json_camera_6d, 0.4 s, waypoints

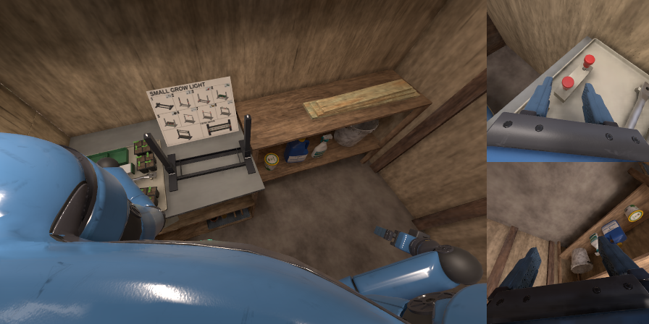R 517 260 628, 19 14 97, -90 -38 22, 94. L -636 206 765, -49 84 24, -77 -54 32, 50. Base. Camera 852, 0 -51 -86
{"right": {"position": [0.517, 0.260, 0.628], "rotation": [-0.396, 0.917, -0.054, -0.899, -0.375, 0.225], "gripper": 0.094}, "left": {"position": [-0.636, 0.206, 0.765], "rotation": [-0.404, 0.029, -0.914, -0.774, -0.544, 0.325], "gripper": 0.050}, "base": [0.000, 0.000, 0.000]}

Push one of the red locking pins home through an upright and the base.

{"right": {"position": [0.517, 0.260, 0.628], "rotation": [-0.396, 0.917, -0.054, -0.899, -0.375, 0.225], "gripper": 0.094}, "left": {"position": [-0.649, 0.230, 0.771], "rotation": [-0.415, 0.028, -0.910, -0.768, -0.546, 0.334], "gripper": 0.050}, "base": [0.000, 0.000, 0.000]}
